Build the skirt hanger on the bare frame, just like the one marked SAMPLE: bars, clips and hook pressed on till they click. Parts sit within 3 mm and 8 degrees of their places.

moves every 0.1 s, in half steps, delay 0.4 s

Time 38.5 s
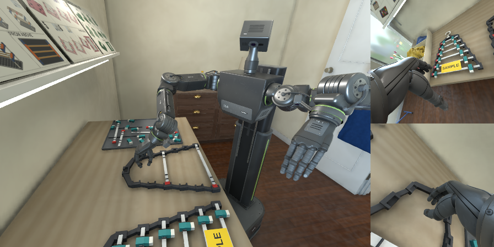C525 R463615396500600500402500480019t513524605i520555606m505555606r492534555l482533550e484545474 L572563336500600500578500562081t513510603i518411604m503410605r489410602l476412586e663530373

hold
hold
hold
L501500503
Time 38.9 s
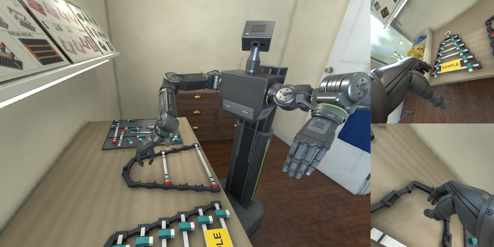C525 R463615396500600500402500480019t513524605i520555606m505555606r492534555l482533550e485546474 L573563336500600500579500562081t513510603i518411604m503410605r489410602l476412586e663531372

hold
Rt500499500m500501500
R498498508
R493498514
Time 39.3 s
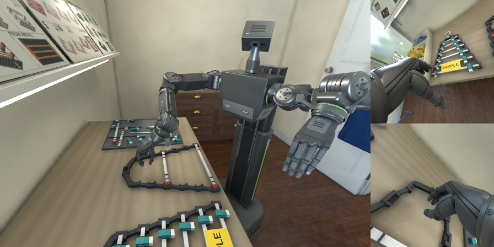C525 R464615397500600500402500480019t513524605i520555606m505555606r492534555l482533550e485546474 L574563337500600500579500562081t513510603i518411604m503410605r489410602l476412586e663530372

R479498532
R461498552
R441498582500498500500
R424498605e462486593
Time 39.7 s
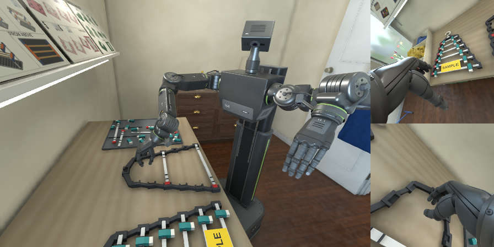C525 R463615397500600500402500480020t513523605i520555606m505555606r492534555l482533550e485546474 L573563337500600500579500562081t513510603i518411604m503410605r489410602l476412586e663530373

R412498619500498500500e464484606
R408498623500498500500e472486609
R409500626500498500500
R408500628500498500500
